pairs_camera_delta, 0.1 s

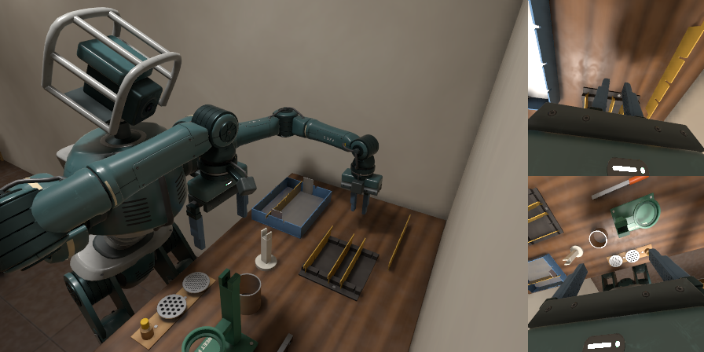R -82 97 684, -1 86 51, -60 41 -69, 110. L 297 101 1095, 5 88 48, 85 21 -49, 24. Base. Camera 741, 1 -86 -51

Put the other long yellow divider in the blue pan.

R: position x=+0 y=+0 z=+0 rotation rx=+0.1 ry=+0.0 rz=+0.0 | L: position x=+51 y=+15 z=-24 rotation rx=-0.6 ry=+0.8 rz=-1.4 | base forward=+0 left=+0 turn_left=+0.0
